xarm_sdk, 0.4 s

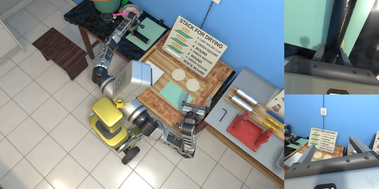R 340 -302 429, 92 40 -7, 40 -86 31, 110. L 584 481 38, 14 2 -99, -98 -12 -14, 44. Base. Camera -215 -386 1471, 29 26 -92, 73 -68 4
right.set_servo_cartesian([339.6, -302.2, 429.2, 102.8, -71.6, 101.3])
right.set_gripper_position(850)
left.set_servo_cartesian([584.0, 480.8, 37.8, -171.8, 0.3, -83.0])
left.set_gripper_position(341)
base.move(0.0, 0.0, 0.0)

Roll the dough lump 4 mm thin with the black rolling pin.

right.set_servo_cartesian([339.8, -302.3, 428.9, 102.8, -71.6, 101.3])
left.set_servo_cartesian([582.6, 481.0, 22.6, -171.8, 0.3, -83.0])
left.set_gripper_position(264)
base.move(-0.1, 0.0, 0.0)
